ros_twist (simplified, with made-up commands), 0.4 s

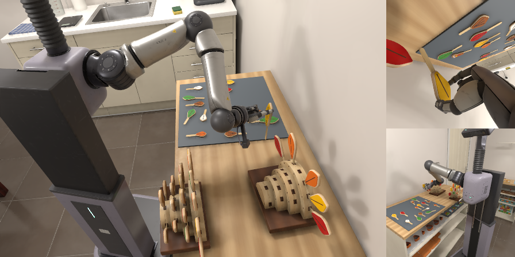R 136 -622 154, 46 -89 -1, 70 36 -61, 25, tips 12 14 104, 12 65 105, 5 38 53, -9 36 47. Base. Camera -561 -595 712, 70 24 -67, 23 -97 -11

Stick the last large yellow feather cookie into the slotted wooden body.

twist: {linear: {x: -0.137, y: -0.054, z: 0.007}, angular: {x: -0.47, y: 0.04, z: 0.21}}
gripper: {position: 0.010}
thumb: {thumb_x: 0.000, thumb_y: 0.000, thumb_z: 0.000}
index: {index_x: 0.000, index_y: 0.000, index_z: 0.000}
middle: {middle_x: 0.000, middle_y: 0.000, middle_z: 0.000}
ring: {ring_x: 0.000, ring_y: 0.000, ring_z: 0.000}
cmd_vel: {linear: {x: 0.000, y: 0.000}, angular: {z: 0.000}}
